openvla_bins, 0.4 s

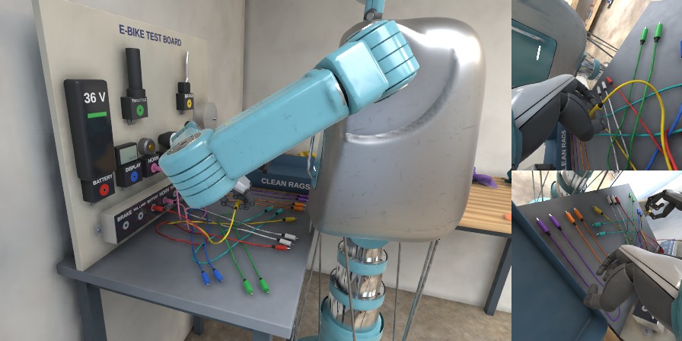R 37 -3 1142, -12 80 59, -16 57 -80, 12, tips 17 28 106, 18 66 108, 6 43 74. L -49 102 784, 3 80 60, -98 -10 18, 1, tips 18 -35 105, 18 -57 107, 7 -45 62. Base. Camera 429, 4 -95 -30

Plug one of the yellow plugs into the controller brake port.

128 128 128 128 128 128 34 128 128 128 128 128 128 128 128 128 96 129 112 131 71 110 0 128 128 128 128 128 128 128 128 128 128 128 128
